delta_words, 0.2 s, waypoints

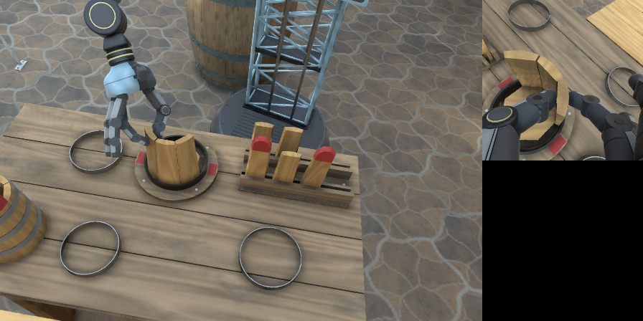R -175 690 560, 34 71 -62, -81 -11 -57, 8, tips 0 -17 175, 30 95 176, 0 14 178, -30 95 177. Base. Camera 1630, 6 81 58, 100 -7 0

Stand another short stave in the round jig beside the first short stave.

R down 3 away 1 tipaway 0 close 8t500519491m500470484r500500500 B500500500
